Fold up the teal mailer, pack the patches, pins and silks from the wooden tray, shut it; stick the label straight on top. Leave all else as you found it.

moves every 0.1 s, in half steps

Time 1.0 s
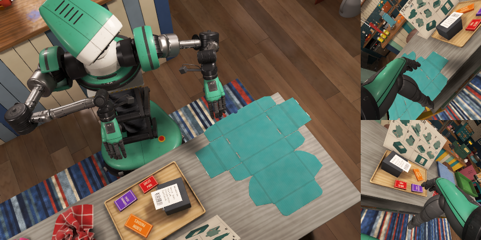C563 R409829389499600500520500402096t515488623i521606624m504606625r487607622l472604602e321793399 L501832432501600500480501598096t515512623i521394624m504394625r487393622l472396602e503840517

R500502498 L500502496
L500502496 B500502501
B499505502
R502504496 B498511505
B497517507
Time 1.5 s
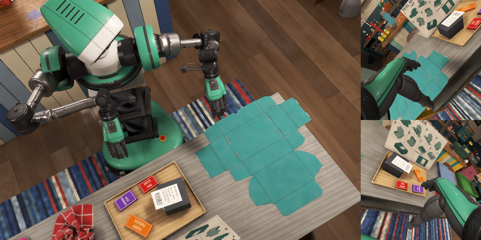C563 R412829390499600500521500402096t515488623i521606624m504606625r487607622l472604602e323793400 L504832434501600500479501598096t515512623i521394624m504394625r487393622l472396602e504840518

B496524510
B494529512
B493534514
B492539516
R502502500 B492543518
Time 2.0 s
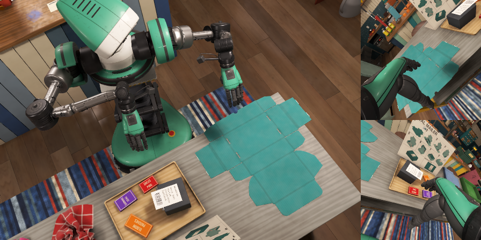C563 R432829398499600500526500403096t515488623i521606624m504606625r487607622l472604602e341793403 L522832446501600500474501597096t515512623i521394624m504394625r487393622l472396602e517840530

B491546520
B490549521
B490552522
B489554522
B489556523
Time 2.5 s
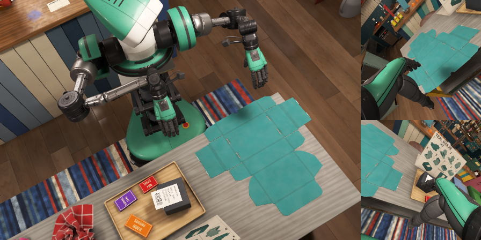C563 R460829411499600500532500405096t515488623i521606624m504606625r487607622l472604602e371793411 L546832465501600500468501595096t515512623i521394624m504394625r487393622l472396602e538840550

B489556523
B489556524
B489555523
B489554523
B490552522
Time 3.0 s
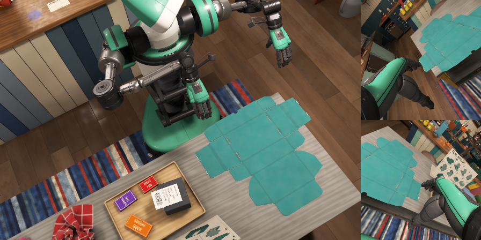C563 R496829432499600499541500409096t515488623i521606624m504606625r487607622l472604602e404793422 L577832493501600500459501591096t515512623i521394624m504394625r487393622l472396602e558840574

B490549521
B491546519
B492542518
B493538516
B494533514
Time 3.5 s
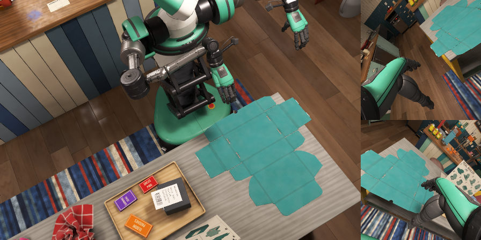C563 R520829448499600499546500411096t515488623i521606624m504606625r487607622l472604602e430793433 L597832515501600500454501589096t515512623i521394624m504394625r487393622l472396602e574840595

B495528512
B496523510
B496517507
B498511504
B499505502
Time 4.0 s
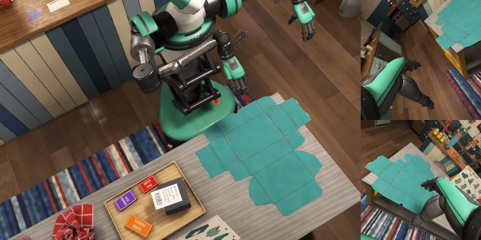C563 R530829456499600499549500413096t515488623i521606624m504606625r487607622l472604602e441793439 L605832524501600500451501587096t515512623i521394624m504394625r487393622l472396602e580840605

hold
hold
hold
hold
hold
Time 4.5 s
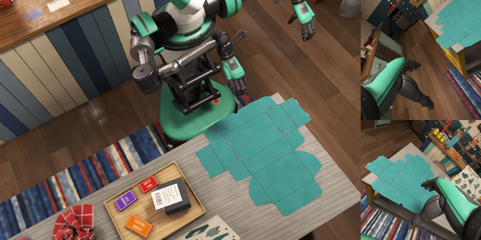C563 R529829455499600499549500413096t515488623i521606624m504606625r487607622l472604602e442793439 L604832524501600500451501587096t515512623i521394624m504394625r487393622l472396602e581840605

R502504498
R502506500504500500500
R506512506510498498500
R510518516520498496500e494502498
R514524526528498496500e492500498
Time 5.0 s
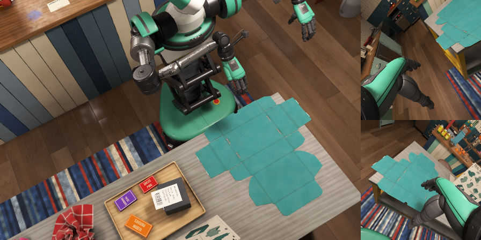C563 R531831458501600509550507414096t515488623i521606624m504606625r487607622l472604602e442795438 L605832524501600500451501587096t515512623i521394624m504394625r487393622l472396602e581840605

R518528536538498494500e494504498
R522528546546498492500e494512496
R524526554556500488500e490520494
R528516560566504486500e490524494
R532506564574508484500e488526494
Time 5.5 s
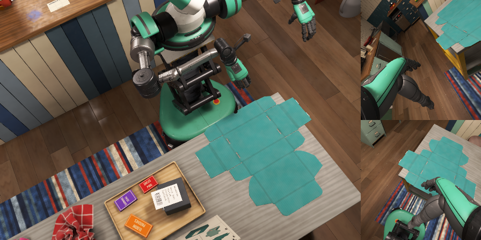C563 R537836473509585552551541424096t515488623i521606624m504606625r487607622l472604602e440799437 L605832524501600500451501587096t515512623i521394624m504394625r487393622l472396602e581840605

R536490566582512482500e486528494
R542472560590518480500e482530494
R548452546598526480500e480534494
R554434522606534480500e482536496
R560422490610542482500e478538496
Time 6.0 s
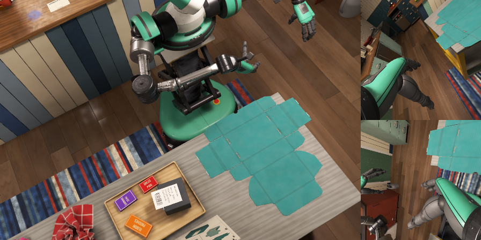C563 R549822487535519592550579465096t515488623i521606624m504606625r487607622l472604602e438808436 L605832524501600500451501587096t515512623i521394624m504394625r487393622l472396602e580840605

R564416450614552484500e472540496
R564420406618560486500e472540498
R557436360622568490500e470542500
R547464316624574494500e468540502
R529506282624580500500e466542504
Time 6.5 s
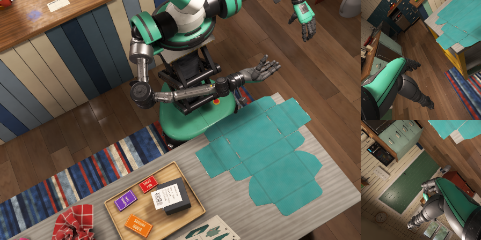C563 R565803455573441534555580523096t515488623i521606624m504606625r487607622l472604602e433820436 L605832524501600500451501587096t515512623i521394624m504394625r487393622l472396602e581840605

R509548258626584504500e468538504
R485574252630586506500e470532506
R463584266636584506500e480524504
R445556296640580491500e488516504
R439532330638576480500e504504500
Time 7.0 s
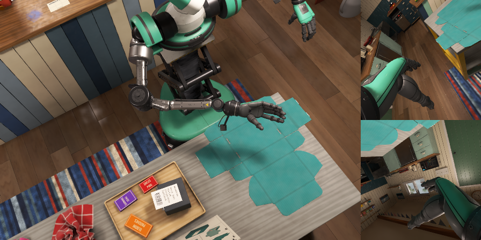C563 R557819395556472422581535546096t515488623i521606624m504606625r487607622l472604602e430828437 L605832524501600500451501587096t515512623i521394624m504394625r487393622l472396602e581840605

R437500358628574468500
R434488380612572464500
R426490394598572464500
R420502408586572468500e532506504
R418516424578568472500e532510506
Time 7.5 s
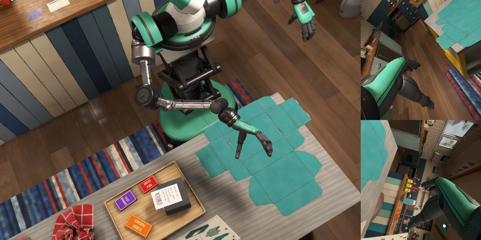C563 R537821367502545411599485495096t515488623i521606624m504606625r487607622l472604602e438828437 L605832524501600500451501587096t515512623i521394624m504394625r487393622l472396602e581840605

R420532446574564476500e530512506
R424542466570560478500e522510506
R434552484568554482500e522510506
R444554498564548484500e520508506
R452560508562544488500e518510506
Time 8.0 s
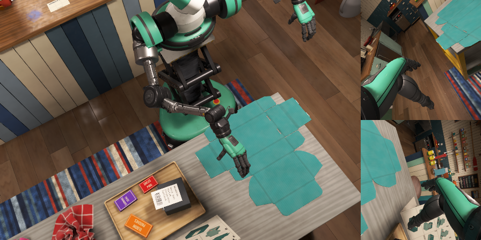C563 R518834364481588457581489442096t515488623i521606624m504606625r487607622l472604602e446830439 L605832524501600500451501587096t515512623i521394624m504394625r487393622l472396602e581840605

R460564516558538490500e514510504
R470568522556532494500e510514506
R478564524550526494500e508514506
R484558524542522496500e504516506
R490546520534516498500e500514504
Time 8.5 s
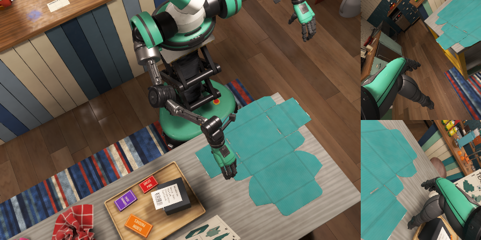C563 R511850372481598503564515424096t515488623i521606624m504606625r487607622l472604602e451832441 L605832524501600500451501587096t515512623i521394624m504394625r487393622l472396602e581840605

R494534514524510500500e498512502
R498520504512506500500
hold
hold
hold
hold
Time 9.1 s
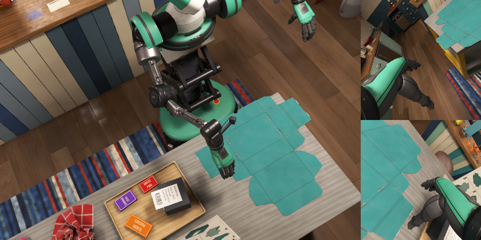C563 R510853375482598511561520423096t515488623i521606624m504606625r487607622l472604602e452833441 L605832524501600500451501587096t515512623i521394624m504394625r487393622l472396602e581840605

hold
R504504492
R506504492
R506504492
R504504494
hold
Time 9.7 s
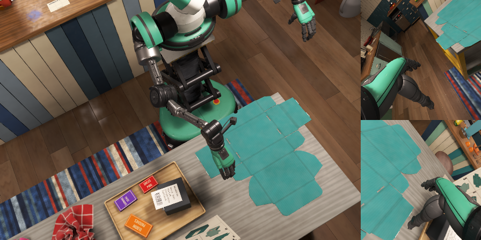C563 R511853374482598511561520423096t515488623i521606624m504606625r487607622l472604602e452832441 L605832524501600500451501587096t515512623i521394624m504394625r487393622l472396602e581840605

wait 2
L504504496
L510504492498500500500
L516506488496502500500e494522492
L524506484494504502500e496530484
L530508478492504502500e498534478
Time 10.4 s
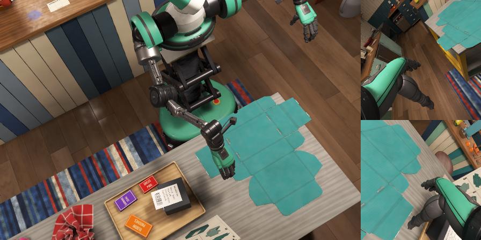C563 R511853374482598511561520423096t515488623i521606624m504606625r487607622l472604602e452832441 L607832522501600497452503588096t515512623i521394624m504394625r487393622l472396602e581842603

L534510472490504502500e498534476
L538512466488506500500e500538470
L542514460488510500500e502540462
L544516452488510498500e504540454
L544516440488512496500e506536446
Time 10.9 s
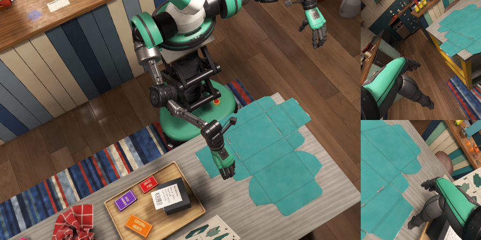C563 R511853374482598511561520423096t515488623i521606624m504606625r487607622l472604602e452832441 L617835514500599488458511590096t515512623i521394624m504394625r487393622l472396602e583848594

L542518430488514496500e506534440
L540518420488516494500e508530432
L538516410490516492500e510524426
L534518402492516492500e510520420
L528526396496512498500e508516414
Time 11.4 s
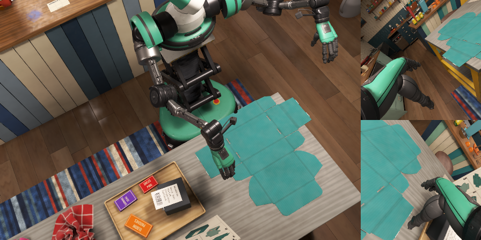C563 R511853374482598511561520423096t515488623i521606624m504606625r487607622l472604602e452832441 L627838494502598480471520594096t515512623i521394624m504394625r487393622l472396602e587853576

L518540388500506508500e502516404
L504552380508498520500e496512394
L486554372514496524500e492502388
L470548368518496522500e488490390
L456534370520498514500e486478394
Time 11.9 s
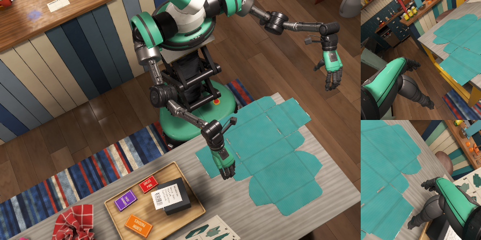C563 R511853374482598511561520423096t515488623i521606624m504606625r487607622l472604602e452832441 L625849465487598488470508595096t515512623i521394624m504394625r487393622l472396602e587852548

L448520376522500508500e484468398
L442506386524502502500
L444494398524500496500
L446484412522498490500
L452478426518498486500
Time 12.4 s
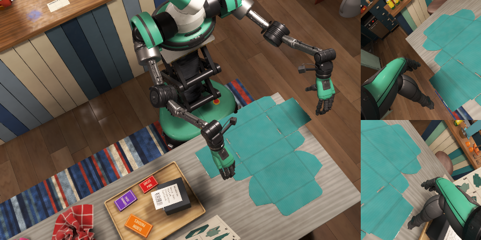C563 R511853374482598511561520423096t515488623i521606624m504606625r487607622l472604602e452832441 L612849439486599509470488595096t515512623i521394624m504394625r487393622l472396602e582840522

L460476440516498486500
L470474452514498486500
L476476462512498486500
L482480470508498488500
L490488480506498492500
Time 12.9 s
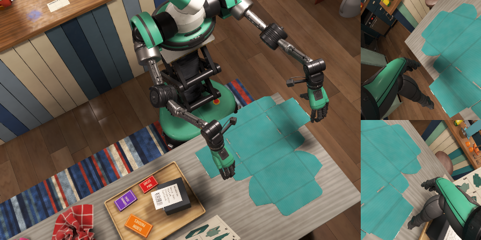C563 R511853374482598511561520423096t515488623i521606624m504606625r487607622l472604602e452832441 L604843429497598520467480592096t515512623i521394624m504394625r487393622l472396602e576829511

L496494488
L500498492502500498500
hold
hold
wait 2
L504504496
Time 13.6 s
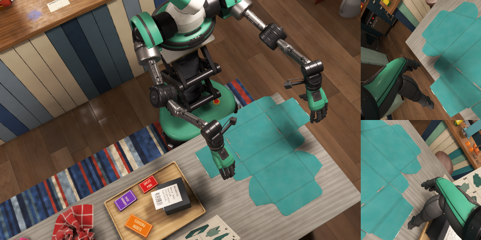C563 R511853374482598511561520423096t515488623i521606624m504606625r487607622l472604602e452832441 L603841428500598522466479592096t515512623i521394624m504394625r487393622l472396602e575827509

L504506492
L506506492
L504504492
hold
hold
R502506496 L502508496m500501500r500501500
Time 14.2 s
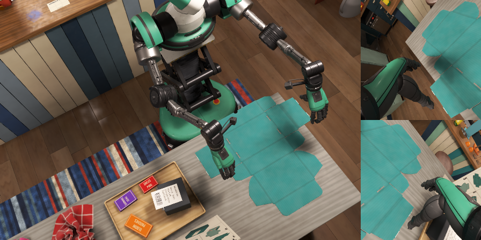C563 R511853374482598511561520423096t515488623i521606624m504606625r487607622l472604602e452832441 L603842427499598522466479592096t515512623i521394624m504394625r487393622l472396602e575827509

R502526496t500506501i500494501m500494500r500494500l500496502 L502538496t500494501i500506501m500506500r500506500l500504502
R502548496502500500500t500511501i500489501m500488500r500488500l500491504 L502572496t500489501i500511501m500512500r500512500l500509504
R504562498t500511501i500488501m500488500r500488500 L502594496t500488501i500512501m500512500r500512500
R504562498t500512500i500488500m500488500r500488500l500496502 L502594498t500487500i500512500m500512500r500512500
R504562498500498500500t500512500i500489500m500488500r500488500l501494503 L500594500t500488500i500511500m500512500r500512500l501506503e506554534
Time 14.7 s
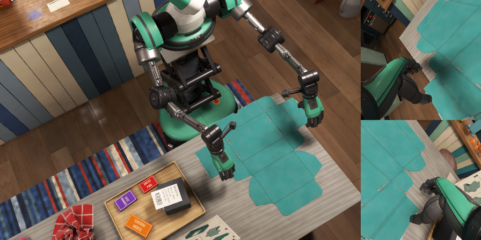C563 R511865374482598512561521424073t515503624i521590626m504591625r488591622l472596606e451838442 L603860427500598522466479592071t515496624i521410626m504409625r488409622l472404606e575836512

R502562498t500512500i500489500m500488500r500488500l501490503 L498592500t500488500i500511500m500512500r500512500l501510503e506552534
R502564498t500507500i500495500r500493500l500490502 L498584498t500498500i500501500m500503500r500506500l501510502e502546530
R502566498t500510500i500496500m500498500r500495500l500491501 L500574496t500489500i500504500m500502500r500504500l500509501
R502558494t500501500m500498500r500498500l500499500 L504558496t500499500i500502500m500502500l500501500
R502548496t500503500i500496500m500496500r500497500l500496500 L502548498t500497500i500504500m500505500r500504500l500504500
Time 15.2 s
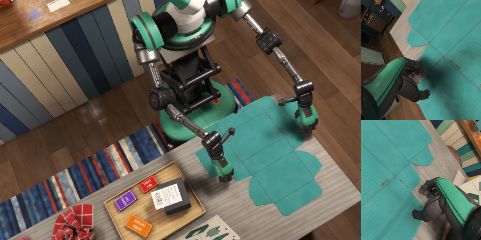C563 R510879375481597512562521424052t515514624i521581626m504581625r488580622l473584609e449844445 L603877428500597522466479592052t515486625i521419626m504418625r488419622l473416609e574845516

R502532500t500511498i500493499m500495499 L500534500i500501500m500502500
R502522506t500501500i500498500m500498500r500498500l500498500 L496524504t501484498i500508499m500503499
R498518512t500508499i500495499m500497499l500499500 L490524510t502470493i500515498m500507498
R496514518t500495501i500501501m500500501 L484522516504500502500t503465490i500520497m500510498
R488514528 L480518524t499512502i501497501m500500501
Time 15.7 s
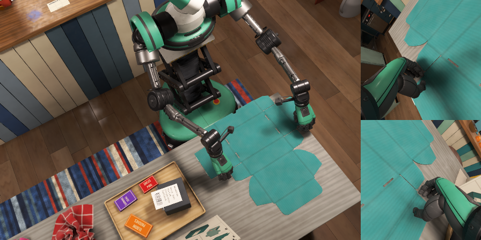C563 R510881378483598511562519424043t515519624i520577625m504577625r488578622l472581609e447848446 L600879430500598520465481592009t517456618i520435623m504428623r488422622l473420609e574849519

R480514534i501502501 L478514532i501488502
R474516540 L478512538i502483503m500493502
R474518540504502504500 L476518538i502489502
R476518540i501497500 L474520536t500503500i502495501m500499500
R476518540 L474522538i502499501
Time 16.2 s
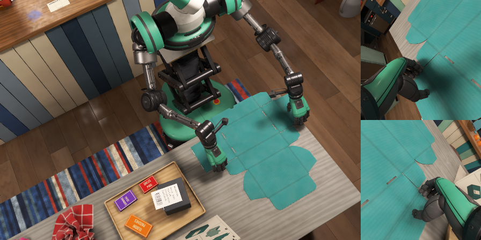C563 R504881388483598510561518423048t515516625i520580625m504578626r488578622l472580609e438856449 L595878439501598519465483592052t515484625i520416626m504418626r488422622l473420609e576855528

R476518540i502496500 L474524540508504504500i502502501m500504500
R476518542 L474524540i502504500m500505499
R478518542i502496501 L474524540i503506500m500507499
R478516540 L476524538i503507500
R482518534i501496500 L480522532i503506500m500506499
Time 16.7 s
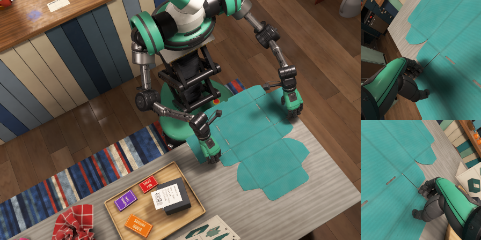C563 R498880397483598510561518423047t515516625i521578626m504578626r488578622l472580609e430861453 L590878448501598518466483592048t515484625i521419625m504422625r488422622l473420609e577860536

R486518526506500504500 L482522524i502506500
R494518516 L488522514i502506500
hold
Li501504501m500501500
Ri501500501 Lm501500500
Lm500498500
